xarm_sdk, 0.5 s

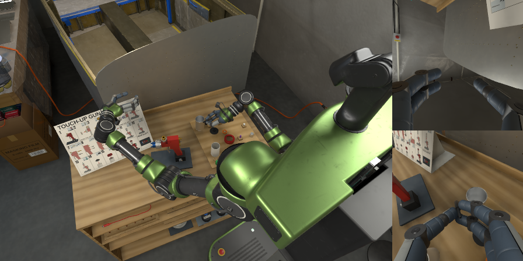R 612 -41 1044, 57 51 -65, 66 -76 -2, 0, tips 0 -8 145, 12 10 147, -12 3 145. L 792 284 1248, 42 -90 -11, 91 42 -4, 51, tips 0 34 145, 12 -33 146, -12 -34 146. Base. Camera -84 457 2066, 52 -32 -79, -53 -85 -1
right.set_servo_cartesian([612.2, -41.3, 1044.3, -178.6, -49.5, 39.9])
right.set_gripper_position(0)
right.move_thumb(0.0, -7.6, 144.7)
right.move_index(11.5, 9.9, 146.6)
right.move_middle(-11.5, 2.7, 144.9)
left.set_servo_cartesian([791.7, 284.3, 1248.4, -160.4, 83.4, 134.5])
left.set_gripper_position(341)
left.move_thumb(0.0, 34.1, 145.0)
left.move_index(11.5, -33.3, 146.3)
left.move_middle(-11.5, -33.7, 146.3)
base.move(0.0, 0.0, 0.0)

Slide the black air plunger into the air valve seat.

right.set_servo_cartesian([581.7, 19.9, 1052.3, -232.5, -65.5, 109.6])
right.move_thumb(0.0, -2.4, 142.2)
right.move_index(11.5, 2.2, 143.6)
right.move_middle(-11.5, 1.4, 144.4)
left.set_servo_cartesian([791.8, 284.6, 1248.3, -160.3, 83.4, 134.7])
left.set_gripper_position(340)
left.move_thumb(0.0, 33.8, 145.0)
left.move_index(11.5, -33.7, 146.3)
left.move_middle(-11.5, -33.4, 146.4)
